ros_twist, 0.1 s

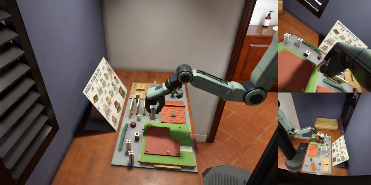R 609 148 149, 4 0 -100, 99 14 4, 6, tips 19 39 148, 21 74 150, 8 54 76, -13 52 68. Base. Camera 419 915 809, 27 -78 -57, -95 -32 -1

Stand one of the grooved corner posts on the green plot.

twist: {linear: {x: -0.031, y: 0.237, z: -0.026}, angular: {x: 0.01, y: 0.00, z: 0.08}}
gripper: {position: 0.000}
thumb: {thumb_x: 0.000, thumb_y: 0.000, thumb_z: 0.000}
index: {index_x: 0.000, index_y: 0.000, index_z: 0.000}
middle: {middle_x: 0.000, middle_y: 0.000, middle_z: 0.000}
ring: {ring_x: 0.000, ring_y: 0.000, ring_z: 0.000}
cmd_vel: {linear: {x: 0.000, y: 0.000}, angular: {z: 0.00}}
